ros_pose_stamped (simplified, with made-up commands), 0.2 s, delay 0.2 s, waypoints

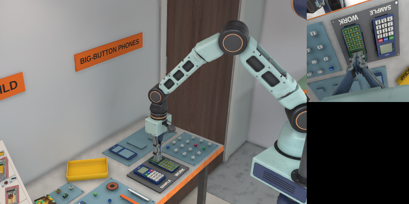R 453 281 34, 1 1 -100, -18 98 1, 0. Base. Camera -467 1121 898, 67 -59 -44, -66 -75 0
pose: {position: {x: 0.4535, y: 0.2807, z: 0.0345}, orientation: {x: -0.088, y: 0.996, z: 0.005, w: 0.003}}
gripper: {position: 0.0000}
base: {forward: 0.0000, left: 0.0000, turn_left: 0.000}

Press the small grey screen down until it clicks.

pose: {position: {x: 0.4532, y: 0.2812, z: 0.0383}, orientation: {x: -0.090, y: 0.996, z: 0.000, w: 0.001}}
base: {forward: 0.0000, left: 0.0003, turn_left: 0.000}
